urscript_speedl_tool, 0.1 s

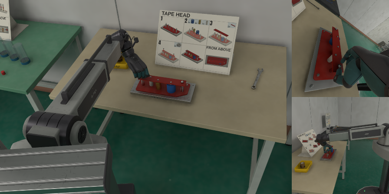R -117 976 1106, 0 100 0, 67 0 -74, 5, tips 17 30 104, 18 66 105, 6 34 81, -8 30 74, -17 31 66. Base. Camera 1058, -7 71 70, 100 10 0

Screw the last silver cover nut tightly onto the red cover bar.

speedl(in_tool([0.003, -0.002, -0.091, -0.09, 0.01, -0.44]), a=5)
rq_move(211)
set_thumb([-0.007, -0.028, 0.006])
set_index([-0.010, 0.034, -0.001])
set_middle([0.006, -0.008, 0.017])
set_ring([-0.009, 0.006, 0.024])
set_little([0.000, 0.003, 0.027])
set_base([0.000, 0.000, 0.00])
